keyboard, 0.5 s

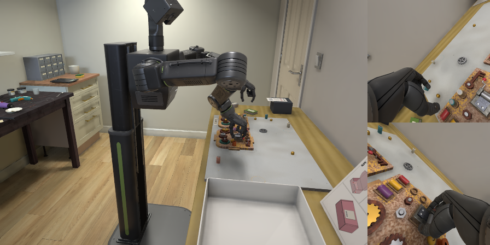R 243 453 1052, 0 100 1, 99 0 -15, 19, tips 13 18 104, 13 61 105, 6 38 53, -9 35 47, -18 35 43. L 348 366 1345, 0 100 -1, -95 0 32, 22, tips 13 -15 105, 13 -63 105, 6 -37 62, -8 -34 56, -17 -33 50. Base. Camera 1314, 0 35 94, 100 0 0

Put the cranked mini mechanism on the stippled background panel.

R> f3 x15 thumb 0 -1 1 index -1 2 1 L> d6 f2 w2 x1 thumb 0 -2 0
